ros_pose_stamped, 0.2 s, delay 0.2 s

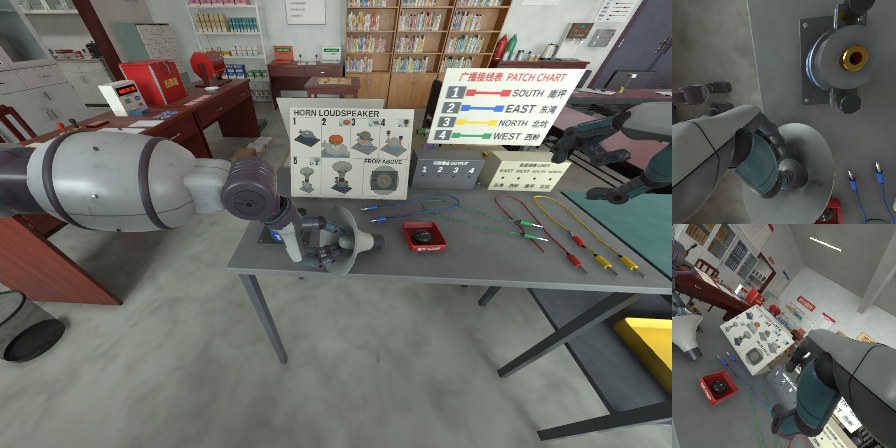R 660 -357 1076, 41 19 -89, 69 57 44, 38, tips 22 18 144, 22 98 145, 9 54 93. L 637 68 875, 48 -78 -40, 30 -28 91, 27, tips 22 -35 152, 29 -83 154, 6 -83 154. Base. Camera 251 12 1273, 74 11 -66, 14 -99 0
right_pose: {position: {x: 0.6604, y: -0.3573, z: 1.0763}, orientation: {x: 0.425, y: 0.875, z: 0.180, w: 0.149}}
right_gripper: {position: 0.0378}
right_thumb: {thumb_x: 0.0217, thumb_y: 0.0180, thumb_z: 0.1438}
right_index: {index_x: 0.0223, index_y: 0.0981, index_z: 0.1450}
right_middle: {middle_x: 0.0087, middle_y: 0.0542, middle_z: 0.0928}
left_pose: {position: {x: 0.6365, y: 0.0679, z: 0.8747}, orientation: {x: 0.792, y: 0.272, z: 0.119, w: 0.533}}
left_gripper: {position: 0.0270}
left_thumb: {thumb_x: 0.0219, thumb_y: -0.0354, thumb_z: 0.1522}
left_index: {index_x: 0.0294, index_y: -0.0825, index_z: 0.1540}
left_middle: {middle_x: 0.0058, middle_y: -0.0832, middle_z: 0.1542}
base: {forward: 0.0000, left: 0.0000, turn_left: 0.000}

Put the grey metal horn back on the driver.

right_pose: {position: {x: 0.6607, y: -0.3574, z: 1.0759}, orientation: {x: 0.425, y: 0.875, z: 0.180, w: 0.149}}
right_thumb: {thumb_x: 0.0216, thumb_y: 0.0187, thumb_z: 0.1438}
right_index: {index_x: 0.0218, index_y: 0.0984, index_z: 0.1450}
right_middle: {middle_x: 0.0087, middle_y: 0.0542, middle_z: 0.0929}
left_pose: {position: {x: 0.6449, y: 0.0552, z: 0.8676}, orientation: {x: 0.792, y: 0.273, z: 0.120, w: 0.533}}
left_gripper: {position: 0.0313}
left_thumb: {thumb_x: 0.0217, thumb_y: -0.0320, thumb_z: 0.1527}
left_index: {index_x: 0.0292, index_y: -0.0843, index_z: 0.1542}
left_middle: {middle_x: 0.0058, middle_y: -0.0841, middle_z: 0.1546}
base: {forward: 0.0000, left: -0.0001, turn_left: 0.000}
